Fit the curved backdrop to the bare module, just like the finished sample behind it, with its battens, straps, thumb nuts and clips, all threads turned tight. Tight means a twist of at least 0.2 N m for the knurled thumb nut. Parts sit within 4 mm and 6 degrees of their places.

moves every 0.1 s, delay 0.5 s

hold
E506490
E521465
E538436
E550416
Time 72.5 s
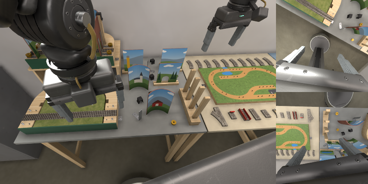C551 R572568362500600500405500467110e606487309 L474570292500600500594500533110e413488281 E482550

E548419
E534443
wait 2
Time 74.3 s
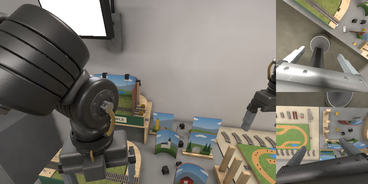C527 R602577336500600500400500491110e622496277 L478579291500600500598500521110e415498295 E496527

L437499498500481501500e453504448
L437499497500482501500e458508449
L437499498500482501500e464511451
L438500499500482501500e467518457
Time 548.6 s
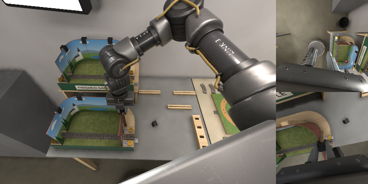C552 R480639329500600500600500499023e530540349 L382570260500600501524499597031e358500203 E480552

hold
hold
hold
R500501500500499500515
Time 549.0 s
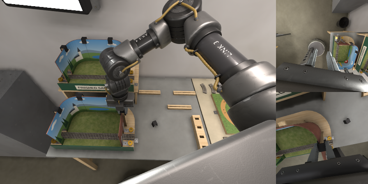C552 R480642329500600500600500499023e530542349 L382570260500600501524499597031e358500203 E480552

R500500500
hold
hold
hold
hold
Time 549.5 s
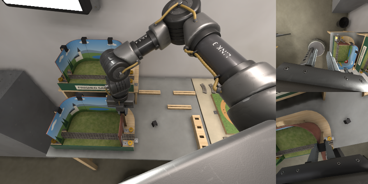C552 R480643329500600500600500499023e530543349 L382570260500600501524499597031e358500203 E480552

hold
hold
R500493500
R500486500
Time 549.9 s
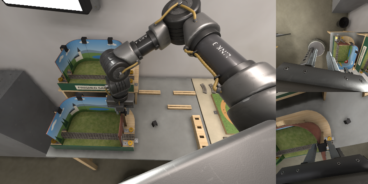C552 R480643329500600500600500500038e530543349 L382570260500600501524499597031e358500203 E480552

R502477500
R505472500500499500500
R514476502500496500500
R524486503500494500500e522486503
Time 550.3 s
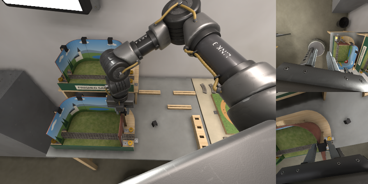C552 R480643329500600500600500500038e530543349 L382570260500600501524499597031e358500203 E480552

R533500505500492500500e528494505
R541512507500490500500
R541528506499490500500
R536539505500491500500
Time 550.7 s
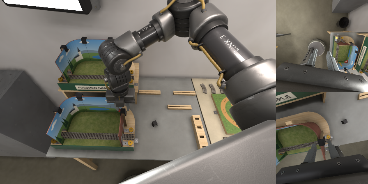C552 R482633329499600500600501501038e532537349 L382570260500600501524499597031e358500203 E480552

R533548505500492499500
R531550504500492499500
R530551504500492500500e523536501
R529550504500492500500e522535499
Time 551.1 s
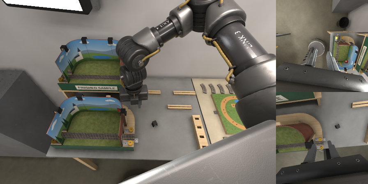C552 R496634332499600500599501513038e544534351 L382570260500600501524499597031e358500203 E480552

R528546504501493500500e525537497
R524541504501495501500e526538494
R518534503500496501500e521530494
R513527502500497500500
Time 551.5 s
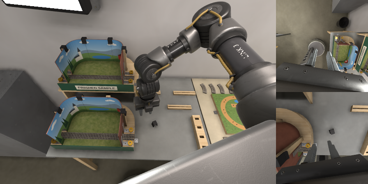C552 R510654334500600500597500526038e555549353 L382570260500600501524499597031e358500203 E480552

R508520501501498500500
R505514500501499500500
R502507500
hold
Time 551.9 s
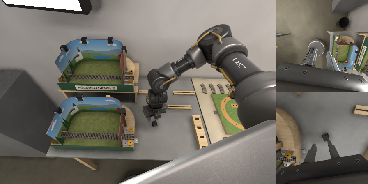C552 R520673336500600500594500534038e565564352 L382570260500600501524499597031e358500203 E480552

hold
hold
R500507500
R500515500e501515496
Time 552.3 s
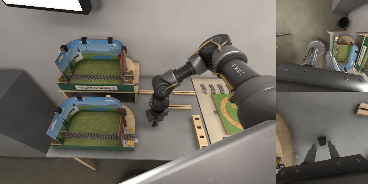C552 R524681336500600500593500537038e569571351 L382570260500600501524499597031e358500203 E480552

R500520500e504521494
R500518500500499500500e503519494
R501512500
hold
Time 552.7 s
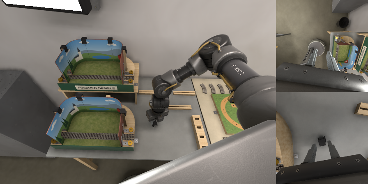C552 R524682336500600500593500537038e568572351 L382570260500600501524499597031e358500203 E480552

hold
R500500500500500500462
R500500500
hold
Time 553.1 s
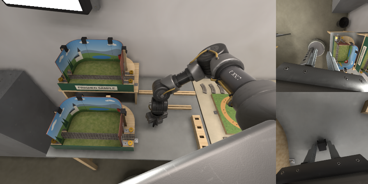C552 R524689336500600500593500538038e569579349 L382570260500600501524499597031e358500203 E480552

hold
R500499500
R500494500
R500487500
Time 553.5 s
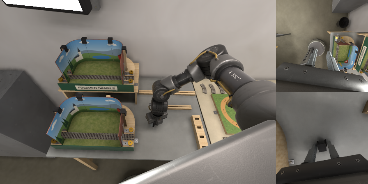C552 R524690337500600500593500538028e569580348 L382570260500600501524499597031e358500203 E480552

R500476500
R500468499
R500464499
R500466500
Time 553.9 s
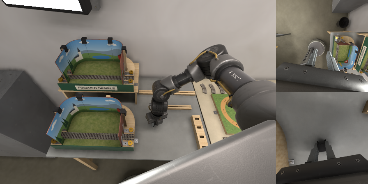C552 R524689336500600500593500538023e569580348 L382570260500600501524499597031e358500203 E480552

R500473500
R500482500
R500491500
hold
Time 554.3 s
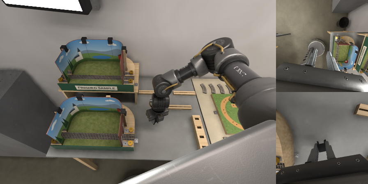C552 R524679336500600501593500538023e571574350 L382570260500600501524499597031e358500203 E480552

hold
hold
R495494499500498500500
R490486498500495500500
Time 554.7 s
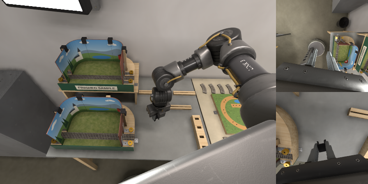C552 R524668336500600500593500538023e573566351 L382570260500600501524499597031e358500203 E480552

R482475496500491500500e481480505
R475467494500488500500e474472506
R467458493500484500500
R463452492500482499500
R461448493500481499500
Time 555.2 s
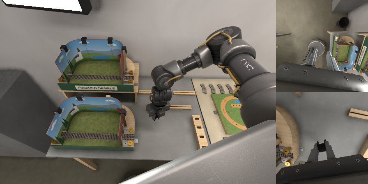C552 R522667336500600500592500540023e572565352 L382570260500600501524499597031e358500203 E480552

R461449494499480500500
R460456495499480500500
R458465496500479500500
R451481498500476500500
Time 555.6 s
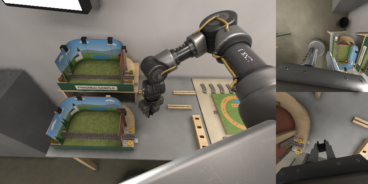C552 R511651333500600501582500557023e562554353 L382570260500600501524499597031e358500203 E480552

R444494501500473500500e448493487
R440503507500471500500e447499485
R441506515500470501500e451500483
R452509524500472501500
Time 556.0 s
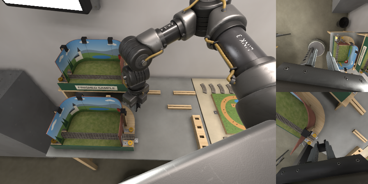C552 R495631331500600500563500578023e547538352 L382570260500600501524499597031e358500203 E480552

R466509530500478501500
R484510533500487501500
R496510533
R502508527
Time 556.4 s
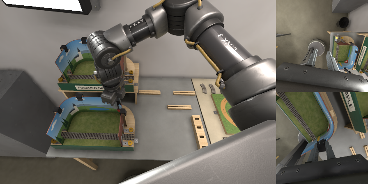C552 R471629332501600500527500596023e527534347 L382570260500600501524499597031e358500203 E480552

R502505518
R501503509
R500501503501500500500
hold
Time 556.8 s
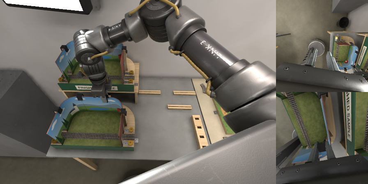C552 R459633344501600499501501600023e514536341 L382570260500600501524499597031e358500203 E480552

hold
hold
R501502500
R500505500
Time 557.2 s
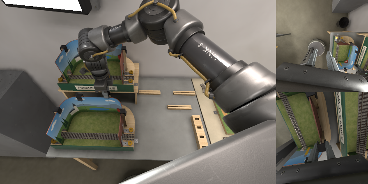C552 R459635350500600500501500600023e514539341 L382570260500600501524499597031e358500203 E480552

R500506500
R500504500
R500503501
R500504502
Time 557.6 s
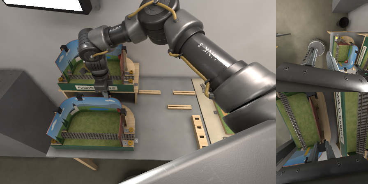C552 R459635350500600500501500600023e514539341 L382570260500600501524499597031e358500203 E480552

R500505503
R500505502
R500505501
R501506500
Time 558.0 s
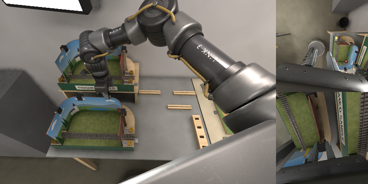C552 R459637350500600500501500600023e514540341 L382570260500600501524499597031e358500203 E480552

R501506500
R501506500
R500505500
R500506500
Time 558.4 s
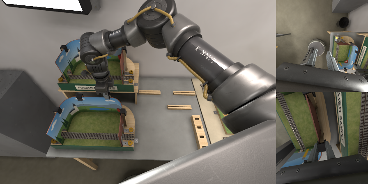C552 R459639351500600500501500600023e513541341 L382570260500600501524499597031e358500203 E480552

R500505500
R500503500
hold
hold
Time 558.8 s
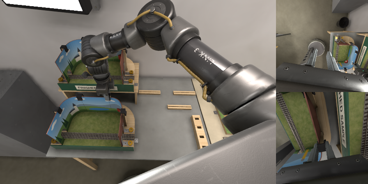C552 R459642351500600500501500600023e513543341 L382570260500600501524499597031e358500203 E480552

hold
R501501500500500500515
R501500500
hold
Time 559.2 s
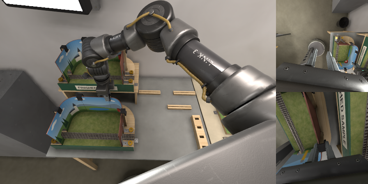C552 R459643351500600500501500600023e512545341 L382570260500600501524499597031e358500203 E480552

R500500500
hold
hold
hold
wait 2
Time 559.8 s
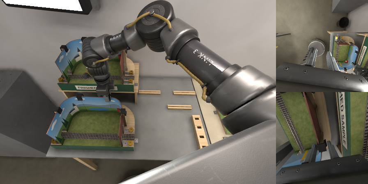C552 R459643351500600500501500600038e512544341 L382570260500600501524499597031e358500203 E480552

hold
R500492500
R501485499
R503479497
R508479493
R518484487
R530491483
